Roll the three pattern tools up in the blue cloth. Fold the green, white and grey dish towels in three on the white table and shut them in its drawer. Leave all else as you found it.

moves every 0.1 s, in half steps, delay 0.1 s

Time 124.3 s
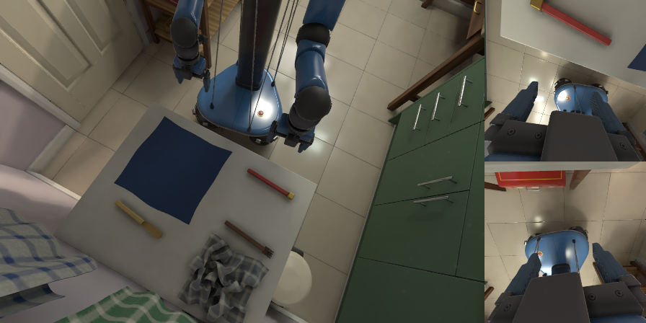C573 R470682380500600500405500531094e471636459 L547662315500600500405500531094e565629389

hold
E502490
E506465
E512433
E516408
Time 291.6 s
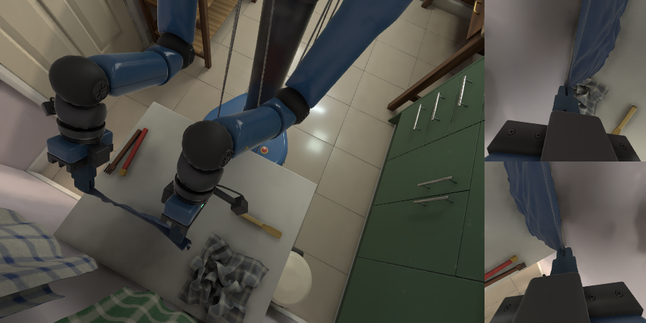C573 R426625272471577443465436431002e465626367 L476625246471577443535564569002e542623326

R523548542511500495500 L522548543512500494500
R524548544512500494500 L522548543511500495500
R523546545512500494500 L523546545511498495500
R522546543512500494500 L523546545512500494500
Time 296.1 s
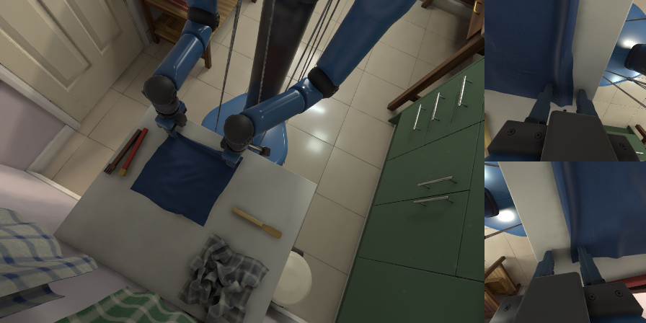C573 R458684335500600500455500411044e481636410 L508684309500600500545500589044e572636355

R503472505496500502500 L503474505496500502500
R501468502495500503500 L501466502495500503500
R500472500495500503500 L500470500495500503500
R500478500496500502500 L500480500
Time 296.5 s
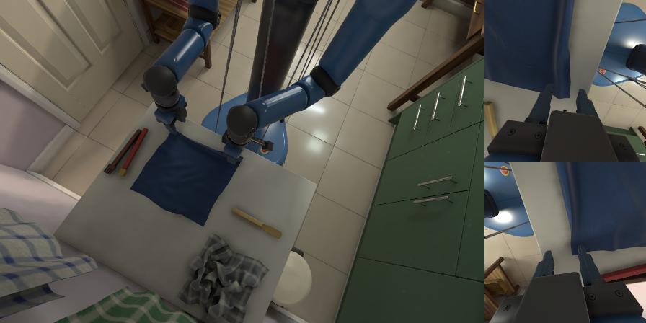C573 R458678336499600497455496411044e481636412 L509678310498600496545504589044e574636356

R500488500 L500490500
hold
hold
hold
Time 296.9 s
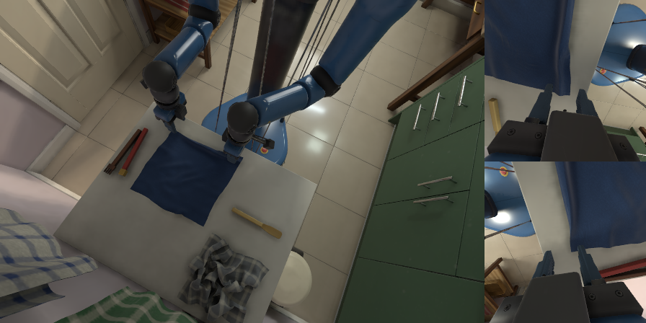C573 R458676336498600496455495411044e482636413 L509676310498600496545505589044e574636356

R492498497500508500500 L506498490
R484496495500516500497 L513496478498500501500
R475494495498524501500 L521494462
R468492494497530499500 L528494452498500501497
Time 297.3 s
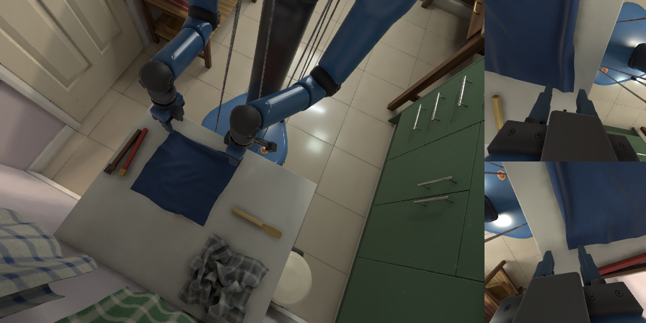C573 R456676335498600496449495414044e481636412 L510676308498600495545505589044e574636356

R464490491497534499500 L528492450
R464490491499534498497 L528492450
R464490491499534498500 L530494449
R464492491497534499500 L530494449497500499500
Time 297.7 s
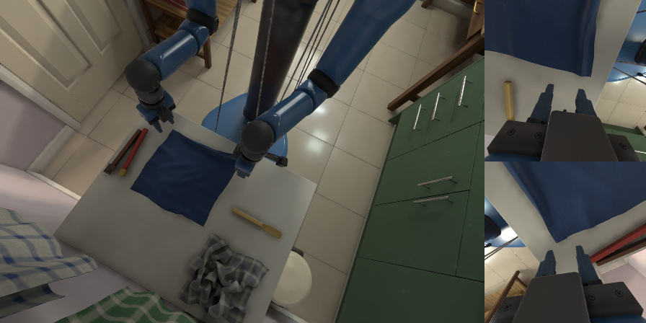C573 R448674333498600495427495431038e480636408 L517674295497600495545506589041e573636354

R464492491498532501500 L528492450
R466492490500532500500 L528492450
R467494488499534498500 L524494450
R469498487499534498497 L518496451
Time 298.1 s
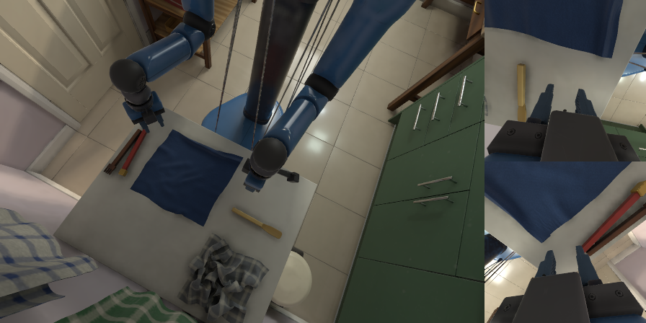C573 R440672331497600494412495452038e478636403 L523673284497600494545507589041e571636351

R470498484500534500500 L512500458
R471500483502534499500 L509500464
R473500482501532497500 L506500468502500499500
R475502481501532497500 L502502468
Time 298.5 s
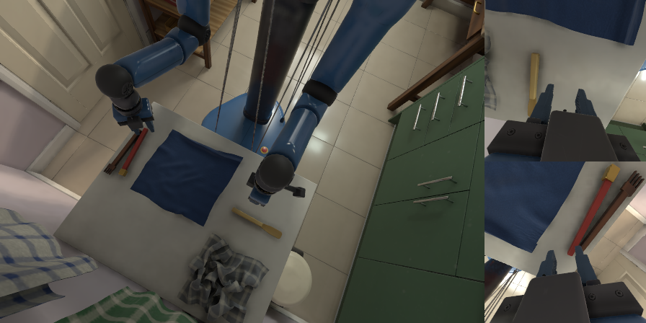C573 R433672327497600496403496477035e474635397 L526673275497600494545506589041e568635345

R477504480502534499500 L501502466502500499500
R476504479502534499500 L501502466504500498500
R476504479502532499500 L501502466
R476504479501532497500 L503502467501500497500
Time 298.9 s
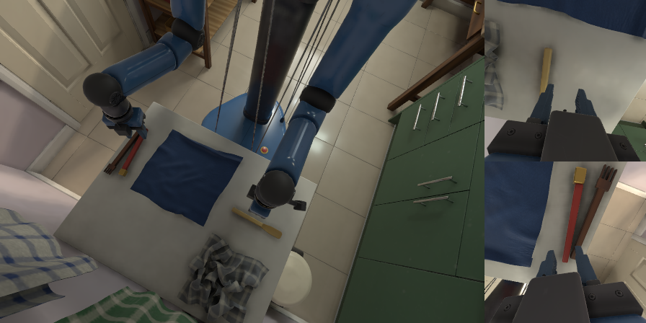C573 R428673323498600497400498503035e470634391 L526673267498600497545504589041e565633338

R476504479501534497500 L503502467501500497500
R476504479502534499500 L501502466502500499500
R476504479502534499500 L501502466502500499500
R477504480501532497500 L502502468502500499500
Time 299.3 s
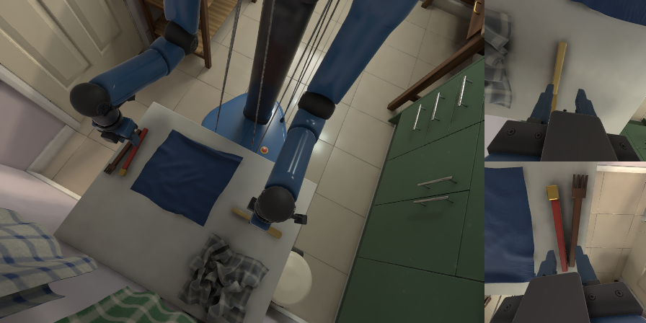C573 R422674318499600499404499529035e466632385 L527674259499600498545502589041e563631331

R481502485499526498500 L501502475502500499500
R486502489500518500500 L500502482
R493500495500510500500 L502500490
hold
